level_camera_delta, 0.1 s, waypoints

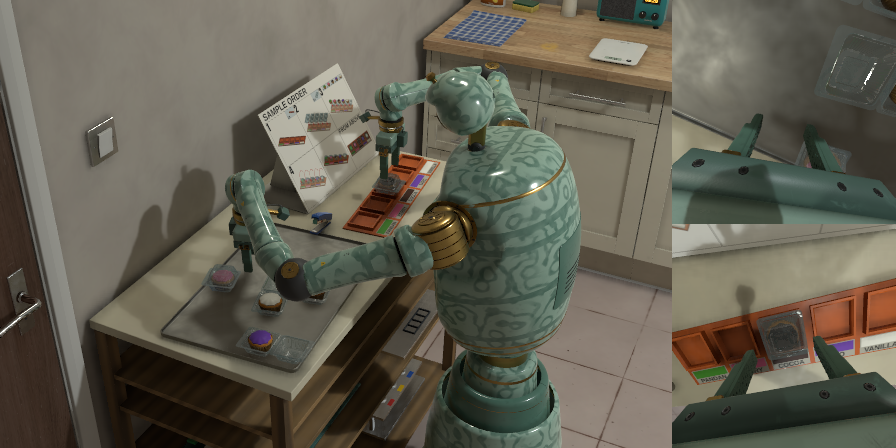R 139 1194 2226, 0 100 -1, 39 1 92, 79. L -217 1231 1831, 1 100 8, -18 8 -98, 58. Base. Camera 1275, 0 53 85, 100 1 0

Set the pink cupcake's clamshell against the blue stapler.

R499500500500500499500 L500496500492500502546 B500500500
